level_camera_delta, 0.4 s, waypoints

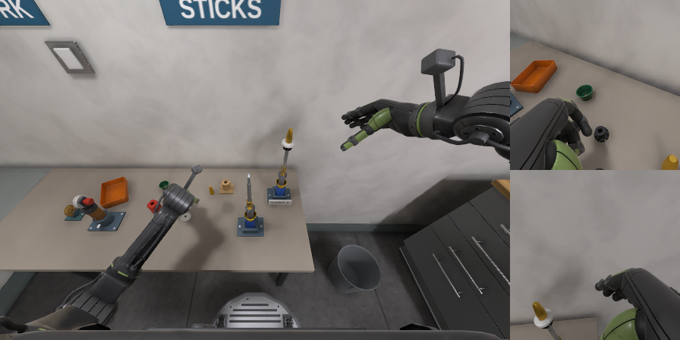R 221 270 361, -63 74 23, 34 0 94, 96, tips 15 -12 123, 21 106 124, 4 106 125, -13 107 122, -28 104 102. L -259 605 393, 18 92 34, 88 0 -47, 26, tips 16 -19 106, 16 -75 108, 6 -44 74, -10 -40 66, -22 -39 59. Base. Head 0 49. Camera 673, 0 75 66, 100 0 0

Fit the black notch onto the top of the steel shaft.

R500500500 L454536526492462503501t500500501i500500500m501500500r500500500l500499500 B500500500 E500500
